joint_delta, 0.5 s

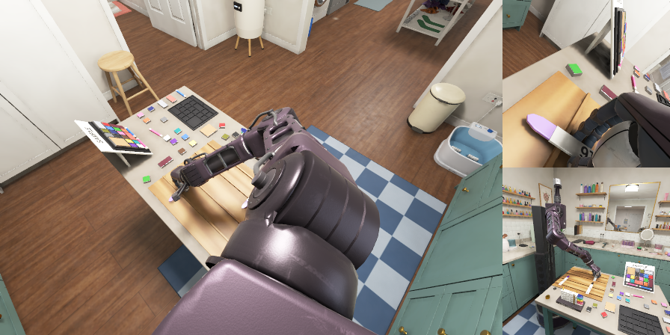R joints 28 56 -68 88 10 -40 84, 464 -309 15, 4 4 -100, 96 -29 2, 14, tips 13 25 104, 20 51 106, 5 52 105, -8 34 54, -18 33 49. Torso joints 818. Base. Head -64 56. Camera 83 -66 707, 24 -50 -83, -90 -44 0

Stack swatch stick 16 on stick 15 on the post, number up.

R476579546605529393580486t501511497i499494498m500495498r500500497l501500497 B500500500 E500500
